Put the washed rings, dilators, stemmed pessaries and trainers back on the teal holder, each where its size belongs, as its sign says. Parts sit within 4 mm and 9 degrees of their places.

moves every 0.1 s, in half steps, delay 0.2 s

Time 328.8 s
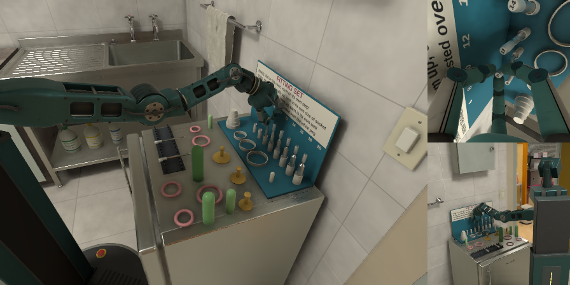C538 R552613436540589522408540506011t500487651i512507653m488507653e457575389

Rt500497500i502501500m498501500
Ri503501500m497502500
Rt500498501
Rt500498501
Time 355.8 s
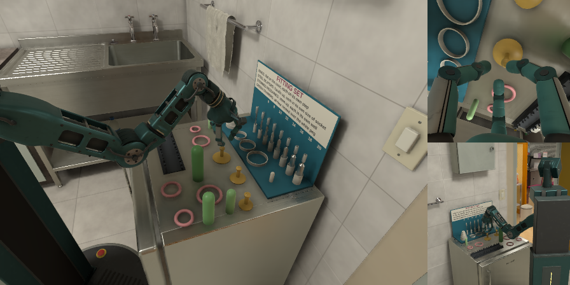C538 R509625417510599506402511482028t500478652i519511652m481511653e440606380

hold
hold
R500510500
R500522500
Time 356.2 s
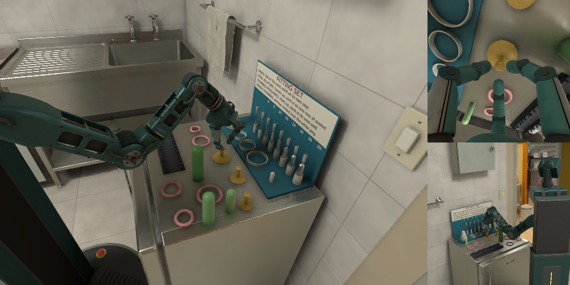C538 R509626416509599505402510482028t500478652i519511652m481511653e440606380

R500532500
R500536500
R500534500
R498528501
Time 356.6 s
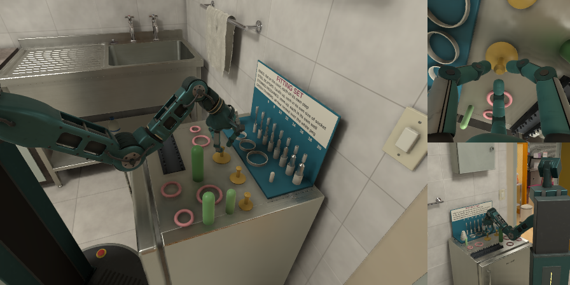C538 R509631416509599505402510482028t500478652i519511652m481511653e438608378

hold
R500504500
hold
hold
